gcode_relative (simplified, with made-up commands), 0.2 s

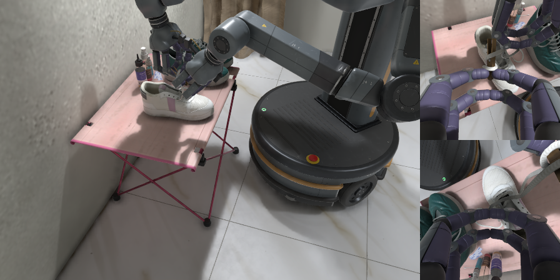R 555 -179 551, -20 13 -97, 89 44 -12, 0, tips 22 -7 157, 22 7 158, -22 7 158, -22 -7 158. L 574 -46 575, 25 -53 -81, -91 -42 0, 4, tips 22 12 156, 22 -11 157, -22 -6 155, -22 6 154. Camera 893 790 1196, -31 -66 -69, -90 44 -2

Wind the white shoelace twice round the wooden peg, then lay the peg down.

T1 G91 G1 X41.6 Y10.9 Z-9.7 A-0.6 B-4.4 C-0.3 S0.0
T2 G91 G1 X0.0 Y0.0 Z0.0 A0.0 B0.0 C0.0 S0.0
